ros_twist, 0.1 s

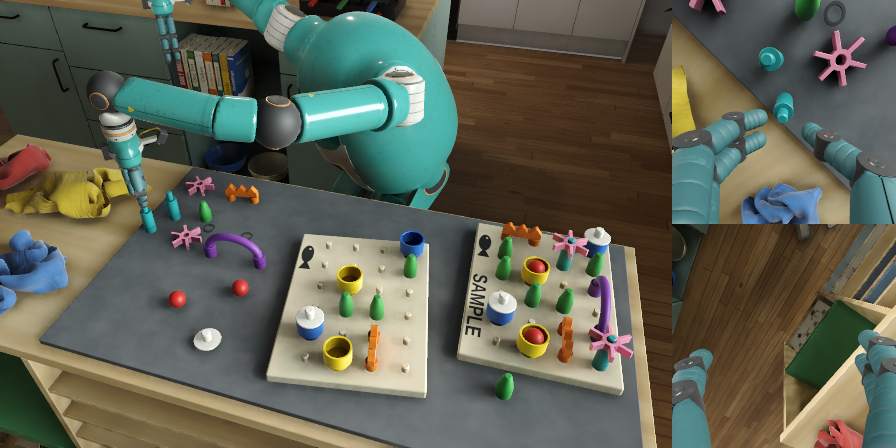R 364 -377 1057, 0 1 -100, 32 95 1, 126, tips 0 -75 146, 12 74 147, -12 74 147. L 634 69 962, -1 -4 -100, 15 99 -4, 30, tips 0 24 145, 12 -23 146, -12 -23 147. Base. Camera 820 1060 1661, -43 -63 -65, -82 57 -2

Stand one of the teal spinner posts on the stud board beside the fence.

right_twist: {linear: {x: 0.000, y: 0.000, z: 0.000}, angular: {x: 0.00, y: 0.00, z: 0.00}}
right_gripper: {position: 0.126}
right_thumb: {thumb_x: 0.000, thumb_y: 0.000, thumb_z: 0.000}
right_index: {index_x: 0.000, index_y: 0.000, index_z: 0.000}
right_middle: {middle_x: 0.000, middle_y: 0.000, middle_z: 0.000}
left_twist: {linear: {x: -0.007, y: -0.003, z: -0.031}, angular: {x: 0.00, y: 0.00, z: 0.00}}
left_gripper: {position: 0.031}
left_thumb: {thumb_x: 0.000, thumb_y: 0.000, thumb_z: 0.000}
left_index: {index_x: 0.000, index_y: 0.000, index_z: 0.000}
left_middle: {middle_x: 0.000, middle_y: 0.000, middle_z: 0.000}
cmd_vel: {linear: {x: 0.000, y: 0.000}, angular: {z: 0.00}}
